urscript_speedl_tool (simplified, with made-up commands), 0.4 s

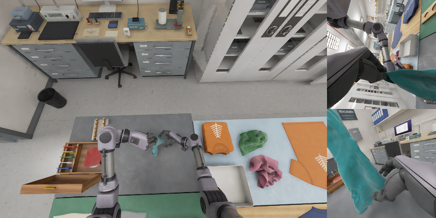R -5 884 159, -79 55 -26, -39 -15 91, 60, tips 15 10 124, 24 84 126, 5 84 126, -11 40 66, -27 38 59. L -49 669 126, 66 66 35, -68 34 65, 0, tips 15 -38 125, 21 -50 126, 5 -49 126, -12 -43 56, -28 -40 51. Base. Camera 1819, 0 91 41, 100 0 0

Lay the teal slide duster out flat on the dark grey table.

right: speedl(in_tool([0.001, 0.000, 0.001, 0.00, 0.00, 0.00]), a=5)
right: rq_move(105)
right: set_thumb([0.000, 0.008, 0.000])
right: set_index([0.001, -0.003, 0.000])
right: set_middle([0.000, -0.005, 0.000])
right: set_ring([0.000, 0.000, 0.000])
right: set_little([0.000, 0.000, 0.000])
left: speedl(in_tool([0.000, 0.000, 0.000, 0.00, 0.00, 0.00]), a=5)
left: rq_move(254)
left: set_thumb([0.000, 0.000, 0.000])
left: set_index([0.000, 0.000, 0.000])
left: set_middle([0.000, 0.000, 0.000])
left: set_ring([0.000, 0.000, 0.000])
left: set_little([0.000, 0.000, 0.000])
set_base([0.000, 0.000, 0.000])
